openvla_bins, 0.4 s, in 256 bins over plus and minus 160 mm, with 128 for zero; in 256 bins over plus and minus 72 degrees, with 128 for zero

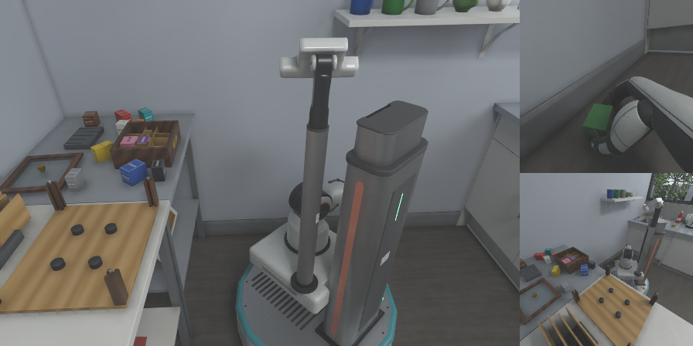R 637 371 1949, -31 25 92, 90 -25 37, 85, tips 21 13 177, 34 119 178, 9 120 178, -14 57 94, -30 56 84. Base. Camera 1441, -1 -83 -55

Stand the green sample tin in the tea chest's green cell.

128 128 128 128 128 128 131 128 137 128 128 121 128 128 122 128 128 128 128 128 128 128 128 128 128
